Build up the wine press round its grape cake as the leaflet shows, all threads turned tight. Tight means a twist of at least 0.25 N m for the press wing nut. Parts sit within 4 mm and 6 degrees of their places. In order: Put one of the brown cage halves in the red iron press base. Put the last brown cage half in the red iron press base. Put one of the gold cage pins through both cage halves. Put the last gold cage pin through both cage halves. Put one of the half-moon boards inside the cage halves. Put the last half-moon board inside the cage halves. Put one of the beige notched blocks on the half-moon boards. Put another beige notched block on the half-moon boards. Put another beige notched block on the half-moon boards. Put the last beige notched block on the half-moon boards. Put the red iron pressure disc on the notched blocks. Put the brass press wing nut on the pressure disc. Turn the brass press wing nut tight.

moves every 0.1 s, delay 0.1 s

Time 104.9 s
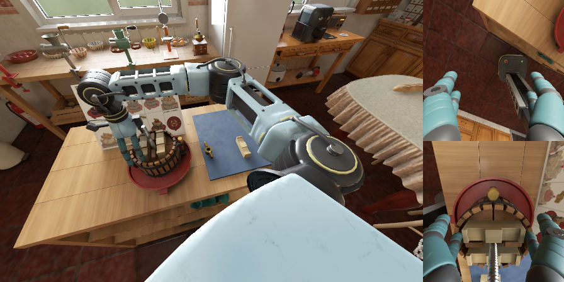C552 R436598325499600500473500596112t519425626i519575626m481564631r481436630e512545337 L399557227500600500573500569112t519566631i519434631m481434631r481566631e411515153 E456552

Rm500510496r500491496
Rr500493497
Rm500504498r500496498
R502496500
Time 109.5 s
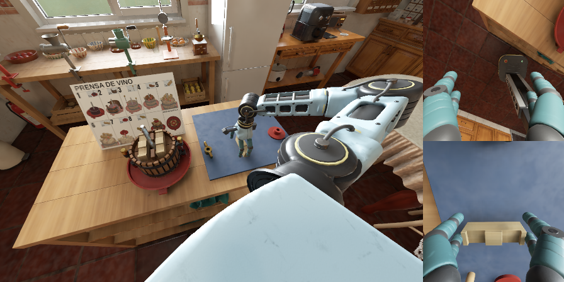C552 R535627348500600500475500597095t519444632i519555631m481560630r481439630e599547312 L398556228500600500573500569112t519566631i519434631m481434631r481566631e411514153 E456552

R500485499m500492502r500509502
R500491499m500491502r500509502
Rm500490502r500510502
hold
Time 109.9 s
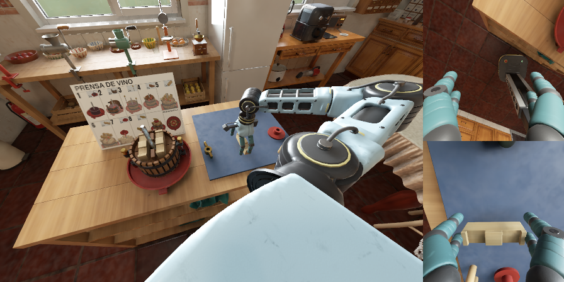C552 R535624348500600500475500597096t519444631i519556631m481560630r481440630e599546312 L398556228500600500573500569112t519566631i519434631m481434631r481566631e411514153 E456552

Rm500489503r500511503
Rm500488503r500512503
Rm500487503
Rr500513503
R500499498m500486503r500514503
R499499498r500515503
Rm500485503
Rm500484503r500516503
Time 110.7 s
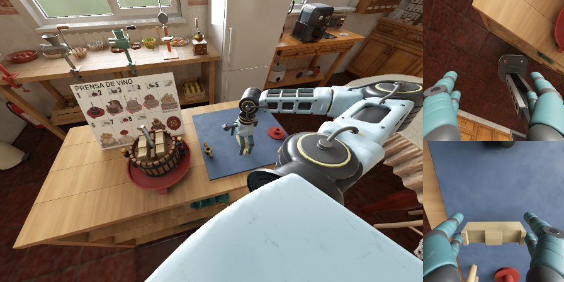C552 R535624347500600500475500597096t519444631i519556631m481560630r481440630e599546312 L398556228500600500573500569112t519566631i519434631m481434631r481566631e411514153 E456552

Rm500483503
Rr500517503
Rm500482503r500518503
R500498499
R498491498m500481503r500519503
R492483496500501500500m500480503
R478474490500504500500r500520503
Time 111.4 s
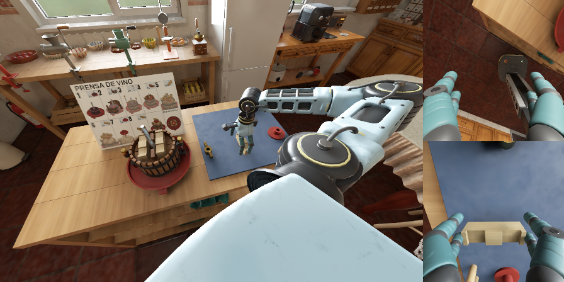C552 R534622347500600500475500597096t519444631i519556631m481560630r481440630e599546312 L398556228500600500573500569112t519566631i519434631m481434631r481566631e411514153 E456552

R461469484500509500500m500479503r500521503
R445465479500517500500
R435464476500525500500m500478503r500522503
R430461476500532500500m500477503
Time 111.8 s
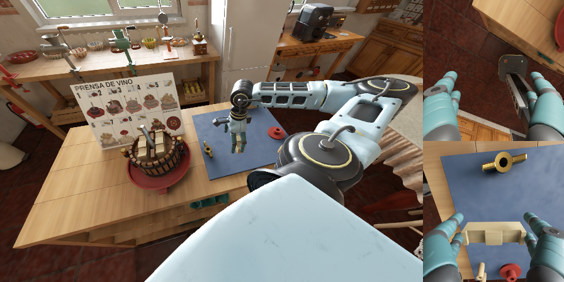C552 R523613343500600500484500599096t519444631i519556631m481560630r481440630e595547318 L398556228500600500573500569112t519566631i519434631m481434631r481566631e410514153 E456552

R429460475499538500500r500523503e440497548 Le499500500
R429459474500540500500m500476503
R430460473500540500500r500524503
R430462472500538500500m500475502r500525502
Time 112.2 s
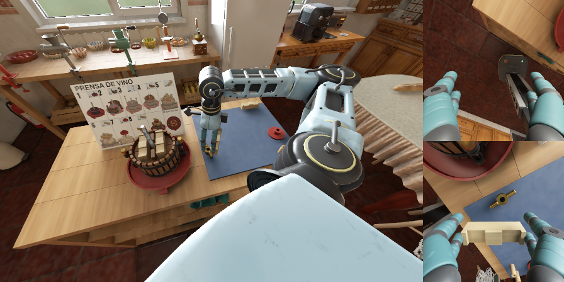C552 R496599334501600500531500595096t519444631i519556631m481560631r481440630e569546337 L399556228500600500573500569112t519566631i519434631m481434631r481566631e411515153 E456552

R429464471500537501500
R427468473500538501500m500474502r500526502e417481511
R425473477500540501500
R427484487500543501500m500473502r500527502
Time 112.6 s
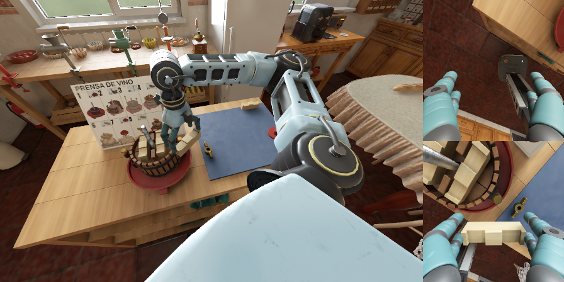C552 R472587325501600500569500572096t519444631i519556631m481559630r481441630e541541343 L399556227500600500573500569112t519566631i519434631m481434631r481566631e411515153 E456552

R433495496500544501500
R451507503501536502500m500472502r500528502
R471513506501524502500r500529502
R488512505501513502500m500471502
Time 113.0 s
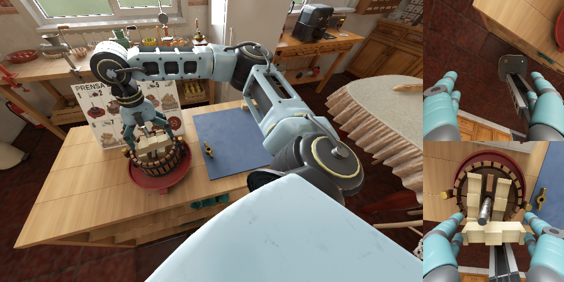C552 R451585324501600499594499533096t519444631i519556631m481559630r481441630e524539340 L399557227500600500573500569112t519566631i519434631m481434631r481566631e411515153 E456552

R497507504r500530502
Rm500470502
Rr500531502
Rm500469502
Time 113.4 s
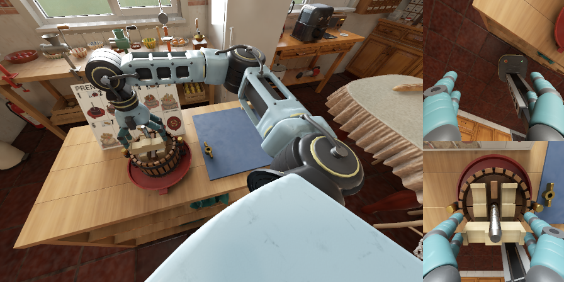C552 R448588325500600500597500526096t519444631i519556631m481559630r481441630e523540340 L399556227500600500573500569112t519566631i519434631m481434631r481566631e411515153 E456552

Rr500532502
Rm500468502
Rr500533502
R503499500m500467502
Rr500534502
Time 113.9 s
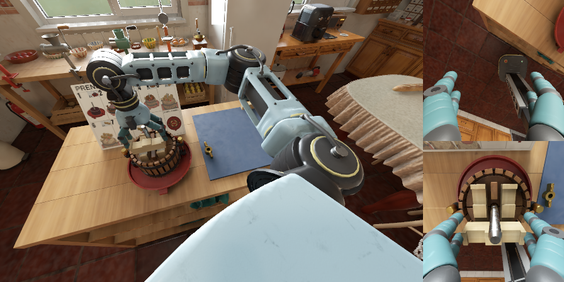C552 R448588325500600500597500526096t519444631i519556631m481559630r481441630e523540340 L399557227500600500573500569112t519566631i519434631m481434631r481566631e411515153 E456552

Rm500466502
R502500500m500466501r500535501
Rm500465501
Rr500536501
R501499500m500464501
R501500500r500537501
R501501501m500463501
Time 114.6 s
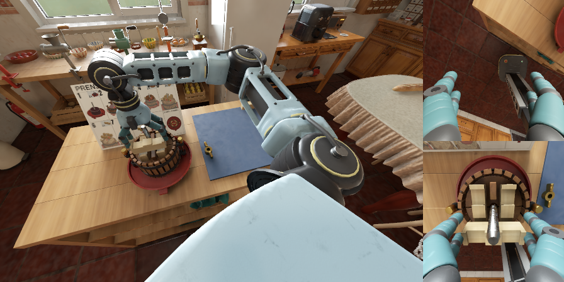C552 R448588325500600500597500526096t519444631i519556631m481559630r481441630e524540340 L399557227500600500573500569112t519566631i519434631m481434631r481566631e411515153 E456552

R501503501r500538501
R501503502499501500500m500462501
R501503501r500539501
hold
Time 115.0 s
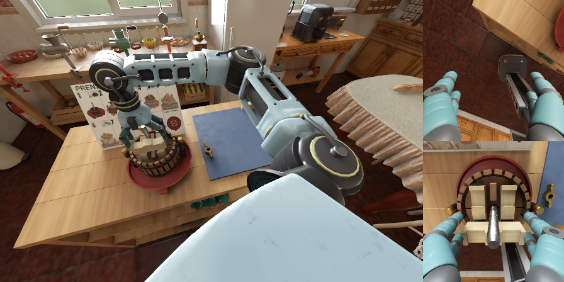C552 R448589326500600499597500525096t519444631i519556631m481559630r481441630e524541340 L399557227500600500573500569112t519566631i519434631m481434631r481566631e411515153 E456552

Rm500461501r500540501
Rm500460500r500540500
R502499500r500541500
hold
Rm500459500r500542500
R501500500
R501501500m500458500
R502503500501500501500r500543500
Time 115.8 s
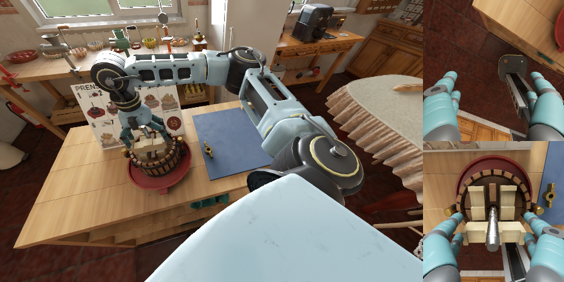C552 R448590326500600499597500525096t519444631i519556631m481559630r481441630e524541341 L399557227500600500573500569112t519566631i519434631m481434631r481566631e411515153 E456552

R502504500
R502505499m500457500r500544500
R502505499r500544500
R501505500m500456499r500544499
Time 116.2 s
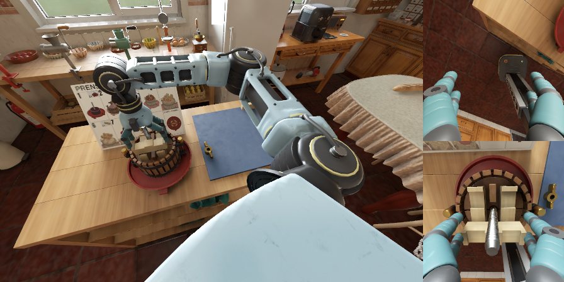C552 R448591326499600500597501525096t519444631i519556631m481559630r481441631e524541341 L399557227500600500573500569112t519566631i519434631m481434631r481566631e411515153 E456552

R501504501r500545499
hold
Rm500455499
hold
Rr500546499
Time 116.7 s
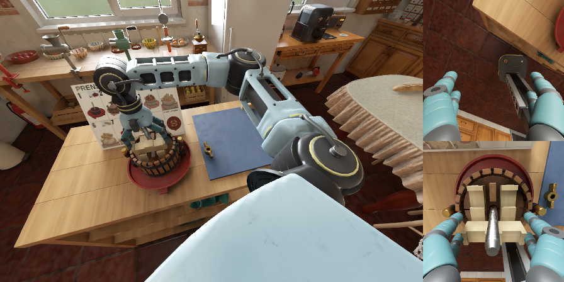C552 R448591326499600500597501525096t519444631i519556631m481559630r481441631e524542341 L399557228500600500573500569112t519566631i519434631m481434631r481566631e411515154 E456552

R501500501m500454499
R501494501
R501492501
R502492500
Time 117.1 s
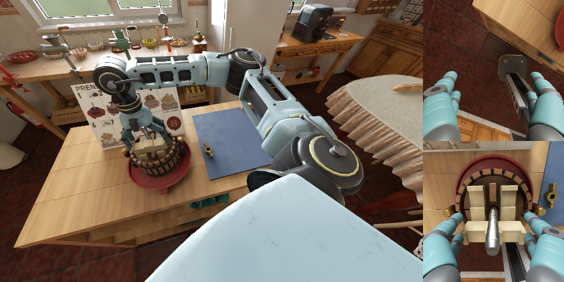C552 R448590326499600500597501525096t519444631i519556631m481559630r481441631e524541341 L399557228500600500573500569112t519566631i519434631m481434631r481566631e411515153 E456552

R502495499
hold
hold
hold
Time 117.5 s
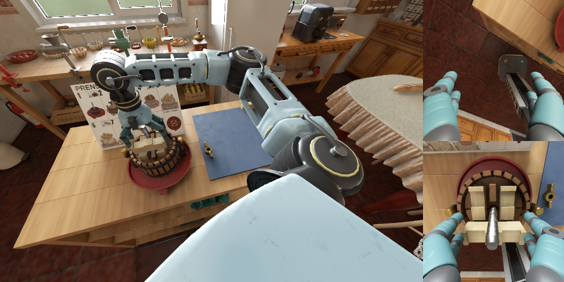C552 R448589326499600500597501525096t519444631i519556631m481559630r481441631e524541341 L399556227500600500573500569112t519566631i519434631m481434631r481566631e411515153 E456552

R501500500
R501501500499500500500
R501501499
hold
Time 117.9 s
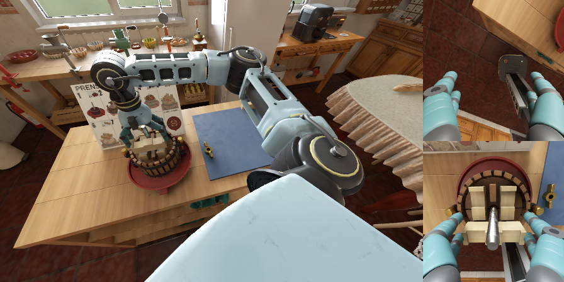C552 R448589326499600499597501525096t519444631i519556631m481559630r481441631e524541341 L399557227500600500573500569112t519566631i519434631m481434631r481566631e411515153 E456552

R501500499
hold
hold
R501501500500500499500
R501502499
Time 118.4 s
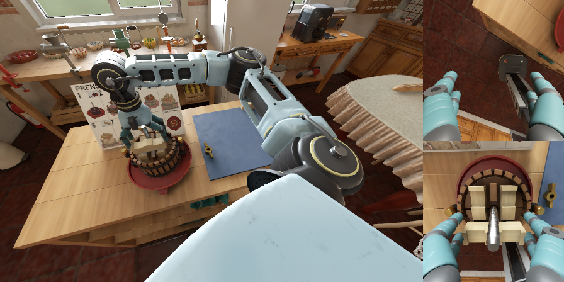C552 R448589326499600499597501525096t519444631i519556631m481559630r481441631e524541341 L399557227500600500573500569112t519566631i519434631m481434631r481566631e411515153 E456552

R501503499
R501504499
R502505500
R502505500
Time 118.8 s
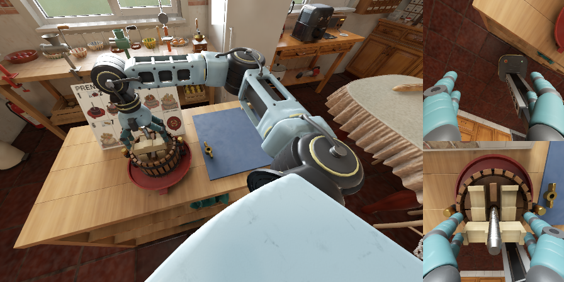C552 R448591326500600499597500525096t519444631i519556631m481559630r481441631e523542340 L399557227500600500573500569112t519566631i519434631m481434631r481566631e411515153 E456552

R502504500
hold
hold
hold
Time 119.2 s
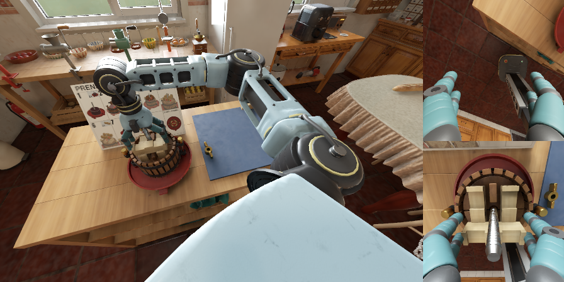C552 R448592326500600499597500525096t519444631i519556631m481559630r481441631e523542341 L399557227500600500573500569112t519566631i519434631m481434631r481566631e411515153 E456552

hold
hold
R501500499
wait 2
R501501499t500487498i500513498m500466506r500534506
Rt500481495i500519495m500476506r500524506
Rt500484495m500479506r500521506
R501502500i500509496m500481504r500518504
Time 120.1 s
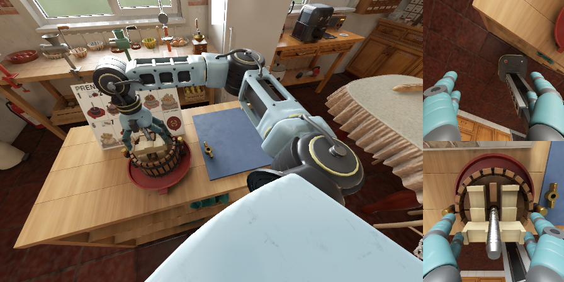C552 R448592326500600499597501525112t518427628i519571628m481560632r481440633e523542341 L399557227500600500573500569112t519566631i519434631m481434631r481566631e411515153 E456552

R501502500t500498498m500484504r500515503
R501501500m500487503r500512503
Rm500490503r500509502
R502500499m500493502r500505501
Rm500496501r500502500
Rm500498500r500500499
